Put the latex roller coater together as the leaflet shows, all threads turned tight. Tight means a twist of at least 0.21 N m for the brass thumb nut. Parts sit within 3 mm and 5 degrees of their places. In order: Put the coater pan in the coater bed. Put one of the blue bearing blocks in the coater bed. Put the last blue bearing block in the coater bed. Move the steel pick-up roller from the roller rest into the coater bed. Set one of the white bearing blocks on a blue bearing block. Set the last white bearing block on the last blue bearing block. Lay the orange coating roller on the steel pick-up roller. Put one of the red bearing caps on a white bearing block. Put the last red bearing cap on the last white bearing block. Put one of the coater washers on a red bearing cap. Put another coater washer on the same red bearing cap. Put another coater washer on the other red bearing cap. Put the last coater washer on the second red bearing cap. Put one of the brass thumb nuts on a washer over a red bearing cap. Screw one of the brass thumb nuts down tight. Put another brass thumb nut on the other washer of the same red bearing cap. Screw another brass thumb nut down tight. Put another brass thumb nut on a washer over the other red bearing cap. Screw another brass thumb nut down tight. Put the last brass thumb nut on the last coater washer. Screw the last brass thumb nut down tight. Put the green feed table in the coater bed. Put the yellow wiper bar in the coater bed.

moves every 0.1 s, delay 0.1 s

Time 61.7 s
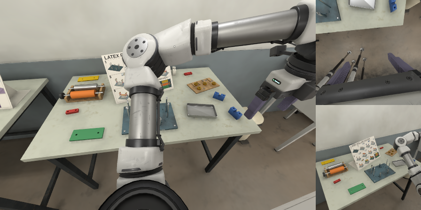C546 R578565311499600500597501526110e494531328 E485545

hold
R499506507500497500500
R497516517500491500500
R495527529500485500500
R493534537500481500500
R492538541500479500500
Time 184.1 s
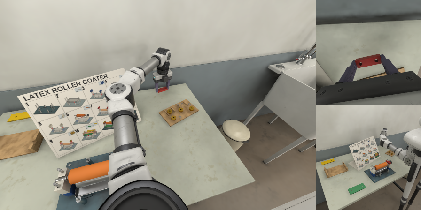C546 R509626415500600500591500542067e471570332 E485545

B458462500
B456461500
B457462500
B462466500
B469472501
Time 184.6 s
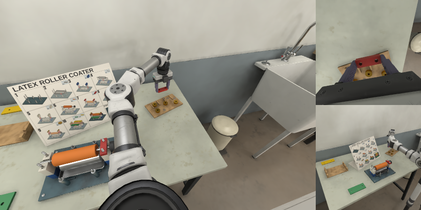C545 R509625415500600500591500542067e471570333 E485545

B478481501
B489491500
hold
hold
hold
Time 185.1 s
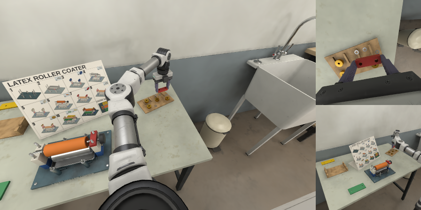C546 R509626415500600500591500542067e469570334 E485545

hold
hold
hold
R489498491500497500500
R477495480500493500500
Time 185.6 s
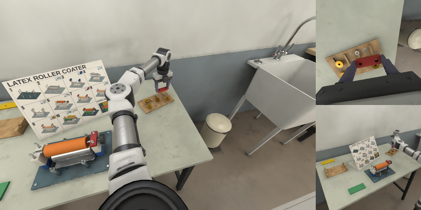C546 R509626414500600500591500542067e467570333 E485545

R464492470500489500500
R459491465500487500500
R456491462500486500500
R456491461499486499500
R455491460499486499500
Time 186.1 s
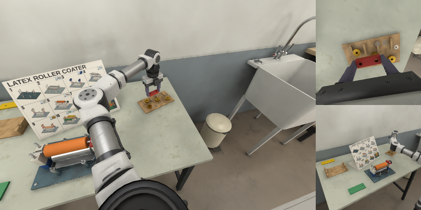C546 R490622398499600501580500560067e441567319 E485545

R455491460499486500500
R455491461499485500500
R455491461499485500500
R455491461499486500500
R455491461500486500500
